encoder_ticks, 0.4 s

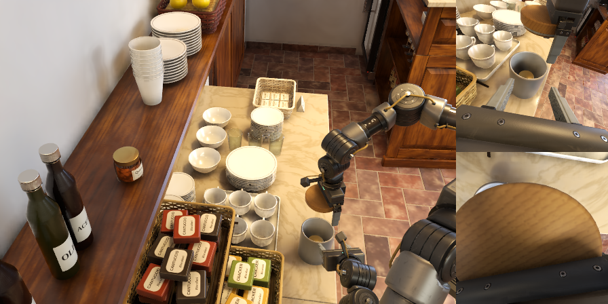R joints 92 -14 -114 74 -71 10 -66, 481 57 162, -3 -6 -100, 90 -43 0, 108. L joints -15 42 -40 141 12 -47 -161, 363 164 165, 74 -44 -51, -51 -86 -1, 64. Torso joints 946. Camera -124 919 1255, 62 -45 -64, -59 -80 0
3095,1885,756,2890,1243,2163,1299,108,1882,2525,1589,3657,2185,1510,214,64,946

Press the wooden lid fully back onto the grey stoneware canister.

3086,1822,760,2872,1219,2171,1338,98,1727,2470,1595,3495,2337,2043,97,64,945
